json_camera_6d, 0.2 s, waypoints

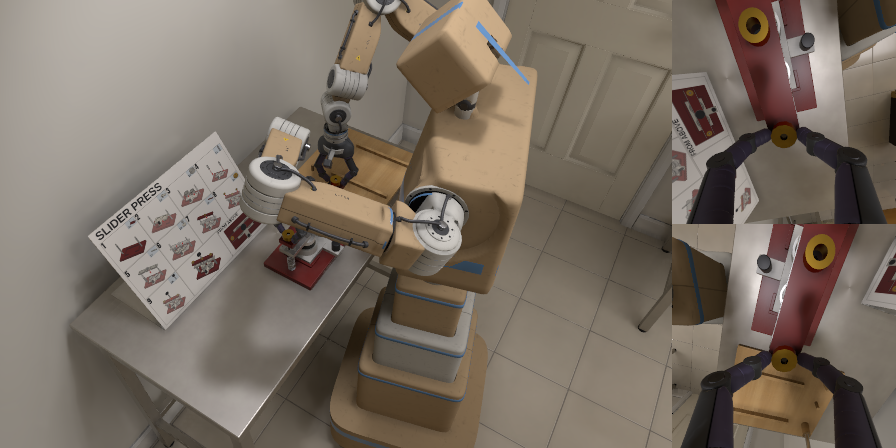R 0 -119 1481, 0 65 76, -95 -23 19, 28, tips 0 -22 146, 0 23 146. L -116 23 1360, -1 65 76, 73 52 -44, 27, tips 0 22 146, 0 -22 147. Base. Camera 1200, 0 -65 -76
{"right": {"position": [0.000, -0.119, 1.481], "rotation": [-0.298, 0.729, -0.616, -0.954, -0.228, 0.193], "gripper": 0.028, "thumb": [0.000, -0.022, 0.146], "index": [0.000, 0.023, 0.146]}, "left": {"position": [-0.116, 0.023, 1.360], "rotation": [0.685, -0.551, 0.477, 0.728, 0.523, -0.443], "gripper": 0.027, "thumb": [0.000, 0.022, 0.146], "index": [0.000, -0.022, 0.147]}, "base": [0.000, 0.000, 0.000]}

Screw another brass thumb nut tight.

{"right": {"position": [0.000, -0.120, 1.482], "rotation": [-0.332, 0.721, -0.608, -0.943, -0.252, 0.216], "gripper": 0.012, "thumb": [0.000, -0.019, 0.145], "index": [0.000, 0.017, 0.145]}, "left": {"position": [-0.116, 0.023, 1.360], "rotation": [0.703, -0.539, 0.465, 0.711, 0.535, -0.455], "gripper": 0.012, "thumb": [0.000, 0.019, 0.145], "index": [0.000, -0.015, 0.145]}, "base": [0.000, -0.001, 0.000]}
